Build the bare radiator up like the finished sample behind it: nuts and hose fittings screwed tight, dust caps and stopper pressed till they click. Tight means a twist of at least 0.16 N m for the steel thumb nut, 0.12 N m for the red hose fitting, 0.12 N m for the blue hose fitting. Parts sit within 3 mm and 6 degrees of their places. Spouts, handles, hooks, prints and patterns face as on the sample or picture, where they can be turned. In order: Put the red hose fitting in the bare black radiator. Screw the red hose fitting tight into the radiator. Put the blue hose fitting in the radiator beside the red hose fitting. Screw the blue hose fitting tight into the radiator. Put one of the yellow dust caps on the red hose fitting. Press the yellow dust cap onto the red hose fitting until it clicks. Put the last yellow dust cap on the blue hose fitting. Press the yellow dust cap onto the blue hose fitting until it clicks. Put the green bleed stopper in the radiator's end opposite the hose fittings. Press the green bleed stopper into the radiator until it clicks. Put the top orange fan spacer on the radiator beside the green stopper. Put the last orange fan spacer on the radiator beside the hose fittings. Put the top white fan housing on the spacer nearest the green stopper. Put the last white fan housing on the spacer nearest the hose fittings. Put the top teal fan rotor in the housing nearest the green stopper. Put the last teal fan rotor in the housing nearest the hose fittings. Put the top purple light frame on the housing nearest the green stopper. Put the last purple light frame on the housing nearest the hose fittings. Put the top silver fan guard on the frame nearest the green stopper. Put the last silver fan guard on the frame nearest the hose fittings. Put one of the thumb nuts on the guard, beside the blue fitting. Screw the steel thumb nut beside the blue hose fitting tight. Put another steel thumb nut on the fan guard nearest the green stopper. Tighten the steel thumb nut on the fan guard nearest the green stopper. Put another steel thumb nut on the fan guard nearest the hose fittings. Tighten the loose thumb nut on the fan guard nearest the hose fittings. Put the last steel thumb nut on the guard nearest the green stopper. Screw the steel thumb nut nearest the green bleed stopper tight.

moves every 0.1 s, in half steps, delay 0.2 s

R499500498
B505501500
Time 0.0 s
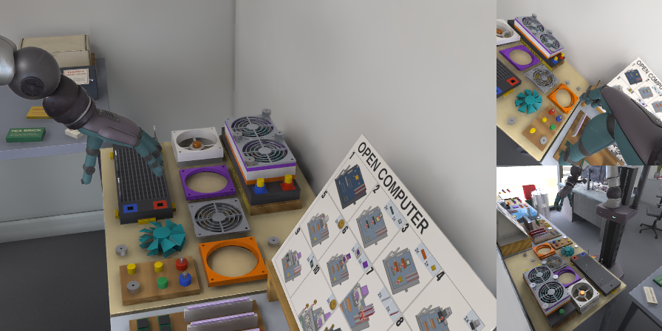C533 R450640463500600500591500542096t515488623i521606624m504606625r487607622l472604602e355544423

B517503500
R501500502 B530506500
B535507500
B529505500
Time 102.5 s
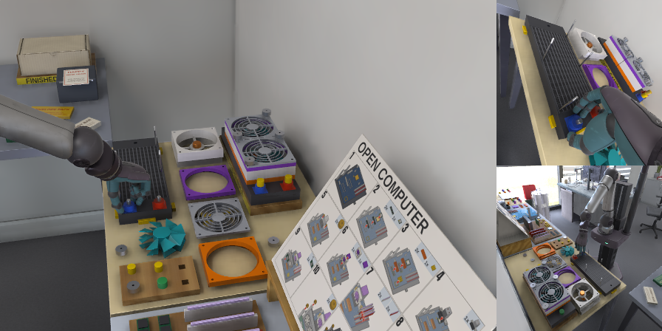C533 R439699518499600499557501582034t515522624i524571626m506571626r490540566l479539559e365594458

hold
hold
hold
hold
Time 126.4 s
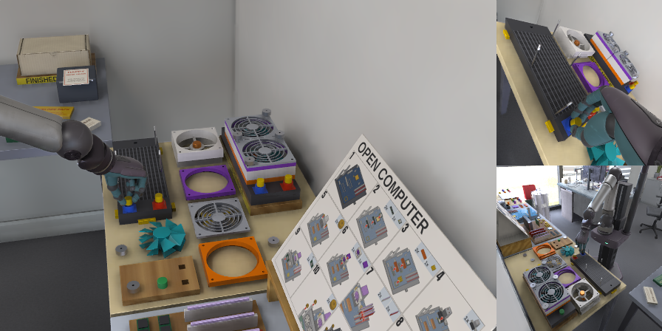C533 R439695518501600501569498572009t515536624i524559625m506561625r490543556l478542551e358594459

Rt500499500i500501500m500501500
Rt500497500i500503500m500503500
Rt500495500i500505500m500505500
Rt500491500i500510500m500509500r500498503l500499501
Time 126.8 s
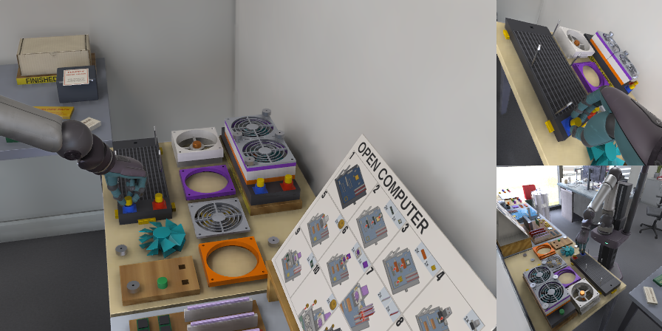C533 R439695518501600501569498572012t514534625i524560626m506562626r490543556l478542551e358594459

Rt500493500i500507500m500505500l501498505
Ri500504500r500498507l500499504
Rt501499500m500499500r500500504l500499503
Ri500499500r500500503l500500502
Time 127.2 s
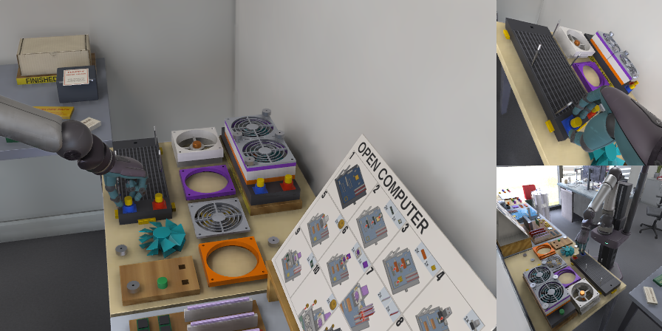C533 R439695518501600501569498572028t514526625i524568626m506569626r490541559l478540554e358594459

Rr500500502
R502486499r500500502l501500502
R503476500498500501500r500500502
R512468509r500500502l500500502
R522472516l500500502
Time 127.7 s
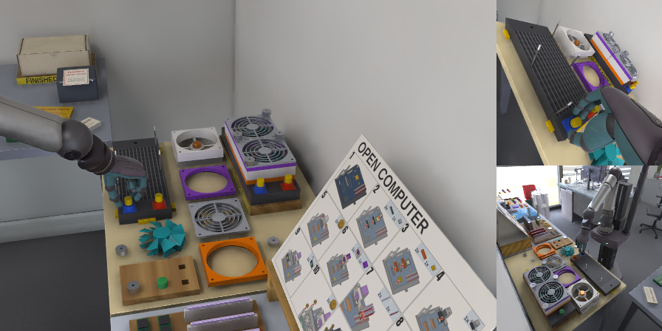C533 R439695518501600501569498572027t515526625i524568626m506568626r490541564l478540557e358594459

R529484521r500499501
R530494519
R520504512
R509510505
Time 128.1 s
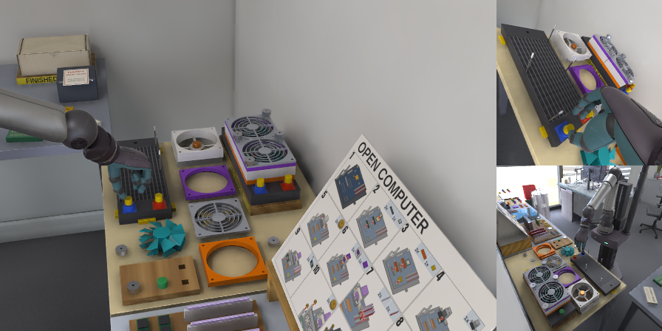C533 R442690520500600501569499572027t515526625i524568626m506568626r490541566l478539559e359594460

R500520500
R499526498
R498532497
R498538497
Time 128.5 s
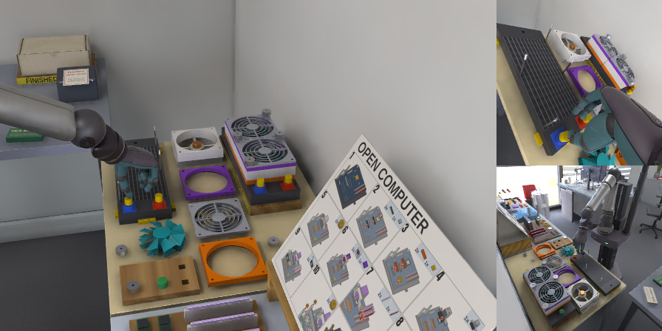C533 R444692522500600501569499572027t515526625i524568626m506568626r490540566l478540559e362594462

R498540497
hold
Rt498499501
R495538504500498500500
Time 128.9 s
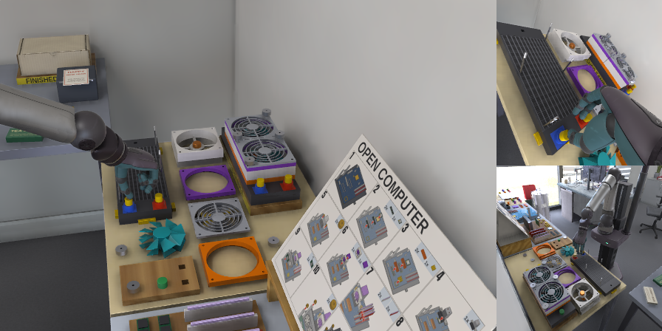C533 R444692521500600501570499572026t517526624i524568626m506568626r490540566l478540559e363594463

R495538504t496498502
Rt495498502
hold
R494530502t495496502i500502500m500501500
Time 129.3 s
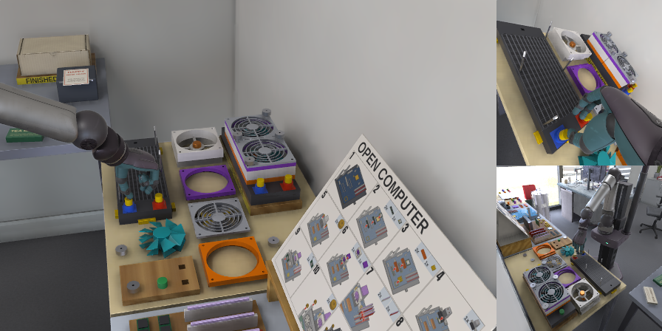C533 R444692521499600500570501572026t517527623i524568626m506568626r490540566l478540559e364594463

R494518502t494496502
R498502491t494495502
R507484469503496498500
R519478437503494498500t494494501
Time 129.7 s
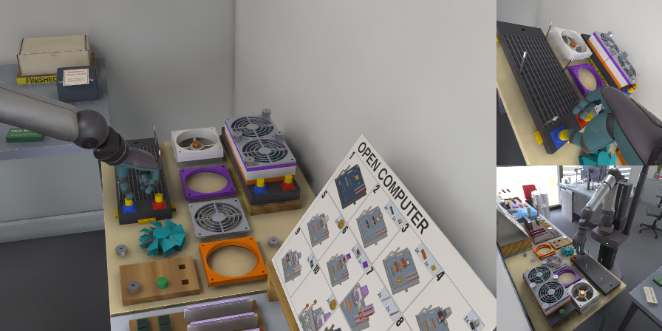C533 R444692521498600499570502572027t517527624i524569626m506569626r490540566l478540559e363594463

R532480404t496494500
R537490382502494496500t502500499
R541502371500494497500t504502499
R543508367502494499500t504503499
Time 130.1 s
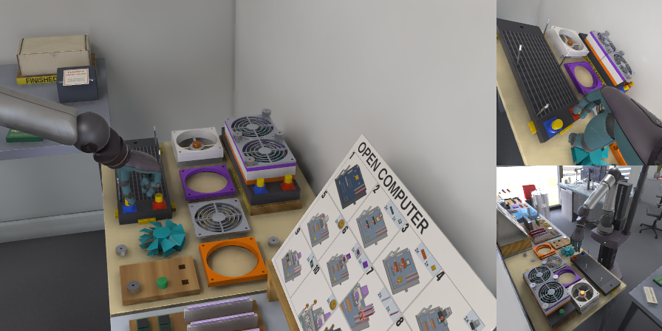C533 R447690514499600500568501574033t511522626i524570626m506569626r490540566l478540559e361594461

R545510366500494500500
R545510366500494500500
R545512366499494498500e558508516
R543512370500494500500
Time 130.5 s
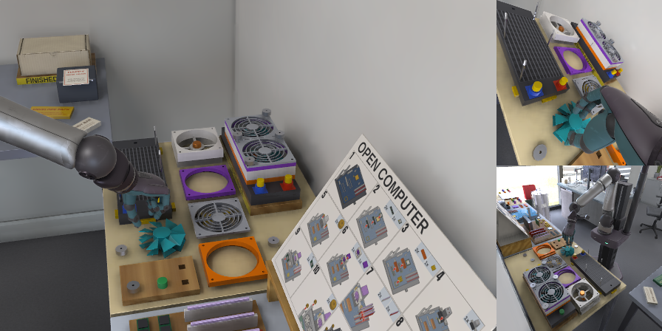C533 R454691493499600501566500575030t515524624i524570626m506569626r490540566l478540559e364594461

R540510380500494500500
R534508397500494500500
R525506422
R515504450
